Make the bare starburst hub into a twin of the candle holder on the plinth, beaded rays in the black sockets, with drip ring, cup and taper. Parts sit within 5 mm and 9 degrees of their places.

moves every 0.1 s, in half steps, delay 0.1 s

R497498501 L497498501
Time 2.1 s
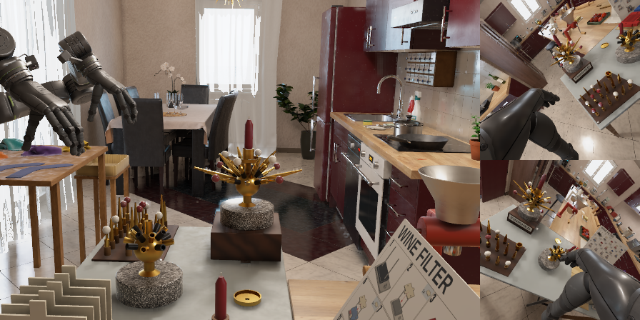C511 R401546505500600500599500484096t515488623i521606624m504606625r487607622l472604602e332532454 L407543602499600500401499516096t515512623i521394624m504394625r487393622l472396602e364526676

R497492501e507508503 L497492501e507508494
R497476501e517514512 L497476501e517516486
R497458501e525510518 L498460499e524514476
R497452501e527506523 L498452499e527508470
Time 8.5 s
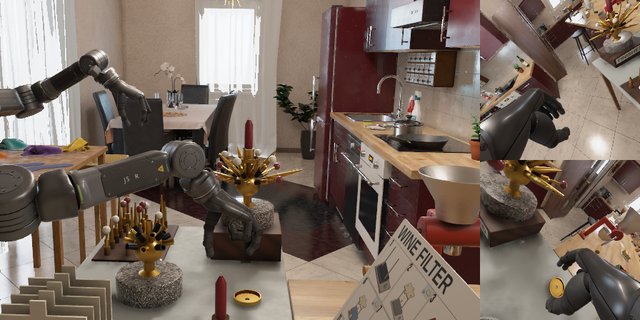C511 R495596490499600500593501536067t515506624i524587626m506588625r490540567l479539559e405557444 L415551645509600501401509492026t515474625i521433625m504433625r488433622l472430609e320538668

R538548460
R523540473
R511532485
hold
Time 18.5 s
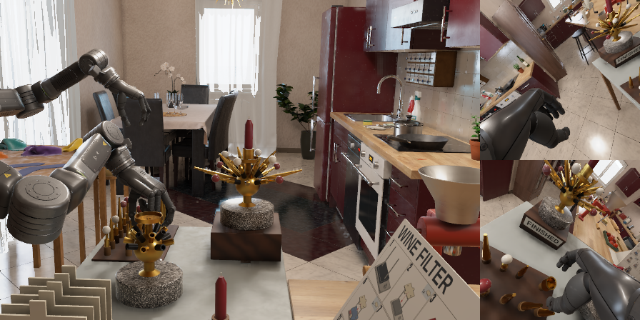C511 R445597537500600499599500485061t515509625i524584625m506585625r490540566l479539560e408567464 L415551645509600501401509492026t515474625i521433625m504433625r488433622l472430609e320538668

R496536498
R499518497
hold
hold
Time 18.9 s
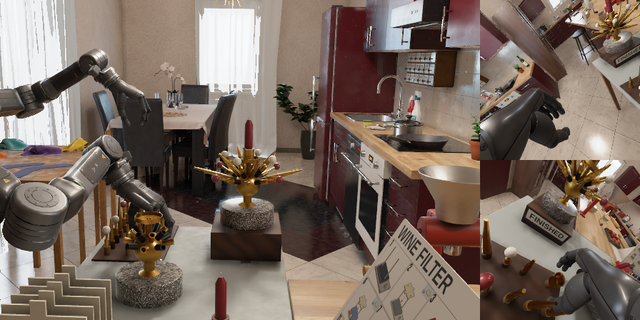C511 R445604538501600500599499484061t515509625i524584625m506585625r490540566l479539560e407570464 L415550645509600501401509492026t515474625i521433625m504433625r488433622l472430609e320538668

hold
hold
hold
R498498495
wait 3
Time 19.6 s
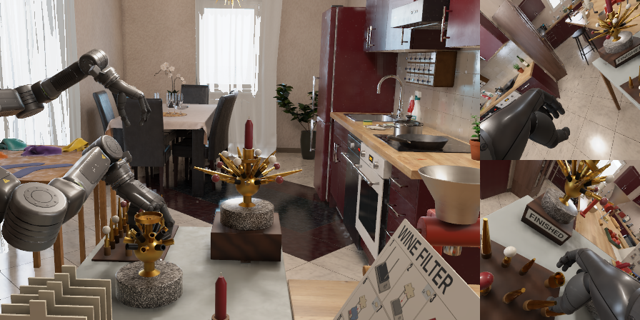C511 R445604537501600500599499485061t515509625i524584625m506585625r490540566l479539560e407570464 L415550645509600501401509492026t515474625i521433625m504433625r488433622l472430609e320538668

R501498498501502503500t500502500i500497500m500497500
R503498499t500505500i500495500m500495500
Ri500495500m500495500
Rt500504500i500495500m500495500
Rt500504500i500495500m500495500
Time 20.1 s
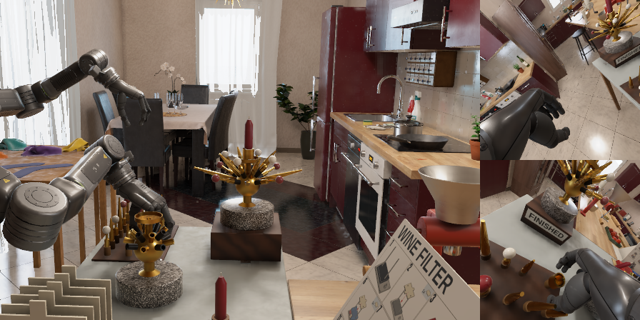C511 R445604537499600500599501484053t515513625i524580625m506580625r490540566l479539560e407570464 L415551645509600501401509492026t515474625i521433625m504433625r488433622l472430609e320538668

Rt500504500i500495500m500495500
Rt500504500i500495500m500495500
Rt500504500i500495500m500495500
Rt500504500i500495500m500495500
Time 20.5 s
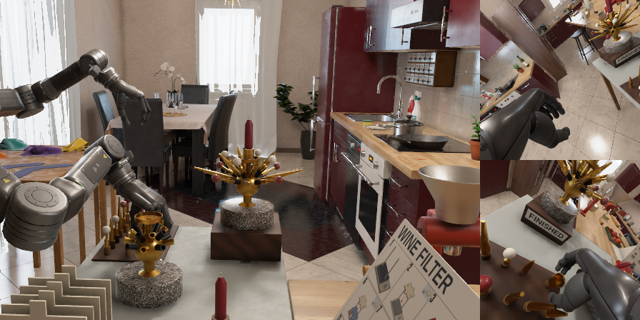C511 R445604538499600500599501484042t515517625i524574625m506574625r490540566l479539560e407570464 L415550645509600501401509492026t515474625i521433625m504433625r488433622l472430609e320538668

Rt500505500i500495500m500495500
Rt500505500i500495500m500495500
Rt500505500i500495500m500495500
Rt500505500i500495500m500495500
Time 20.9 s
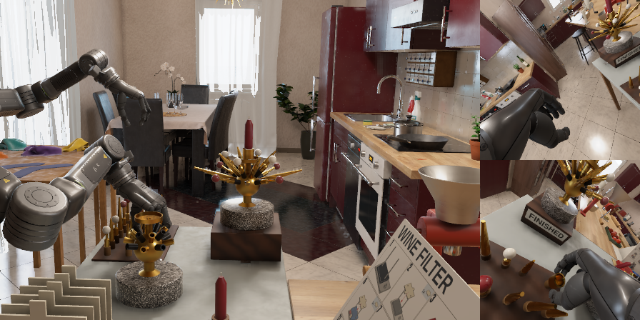C511 R445604538499600500599501484030t515523625i524567625m506568625r490540566l479539560e407570464 L415550645509600501401509492026t515474625i521433625m504433625r488433622l472430609e320538668

Rt500505500i500494500m500495500
Rt499501500i500499500m500499500
Rt500505499i499497499m500498499l500500499
Rt500510497i499496498m500496497r500500497l500500498
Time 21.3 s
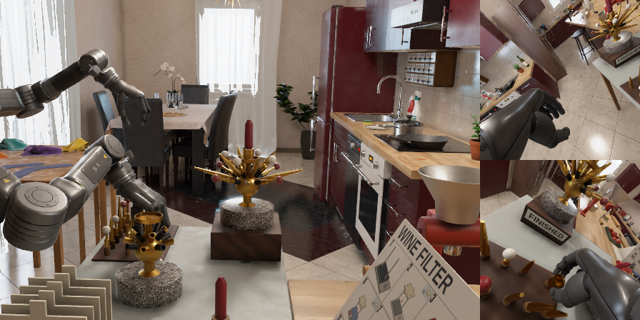C511 R445604537499600500599501484024t515525625i524564626m506564626r490540566l479539560e407570464 L415550645509600501401509492026t515474625i521433625m504433625r488433622l472430609e320538668

Rt501511497i499495498m500495497l501500497
Rt501511497i499493498m500494498r500500497
R499494497r500500497l501501497
R499482497t501510498r500500497
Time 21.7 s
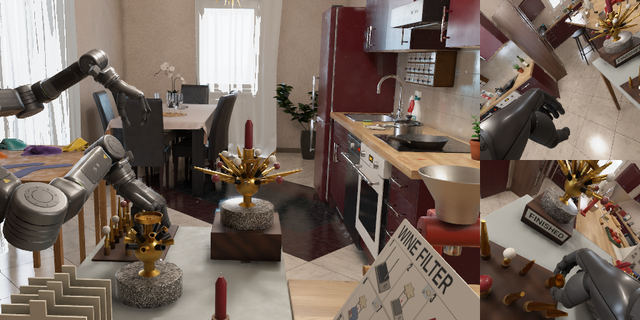C511 R445604538499600500599501484022t515527624i524564625m506564625r490540563l479539557e407570464 L415551645509600501401509492026t515474625i521433625m504433625r488433622l472430609e320538668

R499466497r500500497l500500498
R499444497r500501497l500500498
R500426496
R505410485r500501498l500501498e519456497
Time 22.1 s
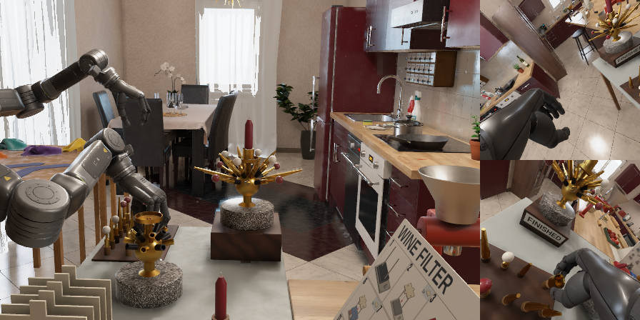C511 R445599537499600500599501484022t515527624i524563625m506564625r490540559l479540554e408568465 L415550645509600501401509492026t515474625i521433625m504433625r488433622l472430609e320538668

R510402467e521436479
R518402446503498499500e517414448
R519408428r500501499l500501499e505414425
R519420414503498499500e490436419
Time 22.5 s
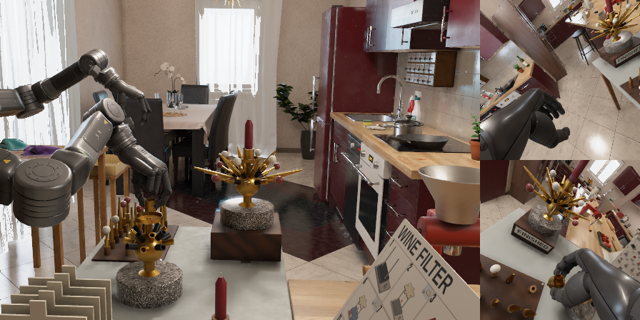C511 R447580532500600501599500484022t515527624i524563625m506564625r490541558l478540552e412556461 L415551645509600501401509492026t515474625i521433625m504433625r488433622l472430609e320538668

R517430404502498501500
R514442401t502511497r499501499
R513450398500500500500
R510462399498502499500
